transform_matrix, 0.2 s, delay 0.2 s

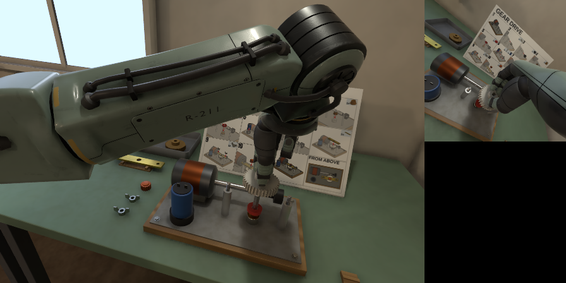R 360 -622 154, 0 0 -100, 96 -27 0, 18, tips 18 38 148, 30 75 149, 8 75 150, -13 52 68. Camera -3 -504 410, 88 -4 -47, -1 -100 7
matrix: 0.268 0.964 0.001 0.360 0.964 -0.268 -0.003 -0.622 -0.002 0.002 -1.000 0.154; gripper: 0.018; thumb: 0.018 0.038 0.148; index: 0.030 0.075 0.149; middle: 0.008 0.075 0.150; ring: -0.013 0.052 0.068

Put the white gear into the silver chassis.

matrix: 0.247 0.969 0.001 0.360 0.969 -0.247 -0.004 -0.621 -0.003 0.002 -1.000 0.151; gripper: 0.003; thumb: 0.018 0.051 0.144; index: 0.029 0.069 0.148; middle: 0.008 0.068 0.147; ring: -0.013 0.051 0.068
